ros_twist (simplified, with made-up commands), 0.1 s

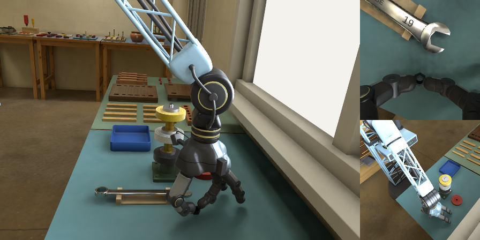R 752 -191 23, 0 1 -100, 87 50 0, 11, tips 0 -19 158, 30 115 164, 0 16 160, -30 115 165. Camera 617 -749 441, 14 93 -34, 99 -12 8

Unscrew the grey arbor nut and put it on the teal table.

twist: {linear: {x: 0.002, y: -0.010, z: -0.049}, angular: {x: 0.00, y: 0.00, z: 0.00}}
gripper: {position: 0.000}
thumb: {thumb_x: 0.000, thumb_y: 0.000, thumb_z: 0.000}
index: {index_x: 0.000, index_y: 0.000, index_z: 0.000}
middle: {middle_x: 0.000, middle_y: 0.000, middle_z: 0.000}
ring: {ring_x: 0.000, ring_y: 0.000, ring_z: 0.000}
